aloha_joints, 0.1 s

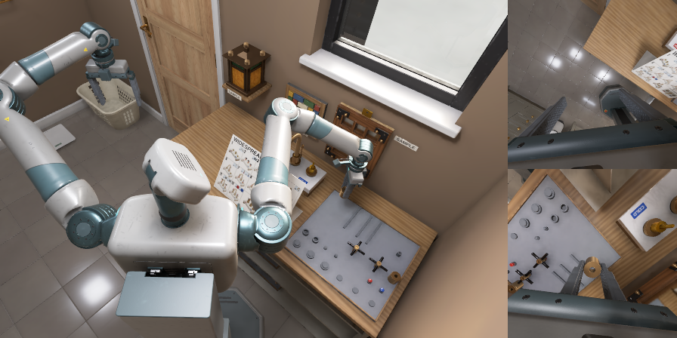R joints 97 1 110 105 89 69 -12, 452 -595 179, 0 0 -100, 100 -5 0, 38. L joints 129 45 -112 89 -63 98 -139, 605 322 514, 0 0 -100, 0 -100 0, 128. Torso joints 824. Base. Camera -328 -185 1279, 63 -1 -78, 2 -100 2
[2.257, 0.777, -1.951, 1.557, -1.101, 1.702, -2.422, 1.00, 1.687, 0.025, 1.912, 1.828, 1.545, 1.207, -0.207, 0.30, 0.824, 0.000, 0.000, 0.000]

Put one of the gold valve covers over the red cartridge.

[2.258, 0.777, -1.950, 1.557, -1.100, 1.703, -2.423, 1.00, 1.753, -0.079, 1.891, 1.810, 1.463, 1.231, -0.603, 0.22, 0.823, 0.000, 0.000, 0.000]
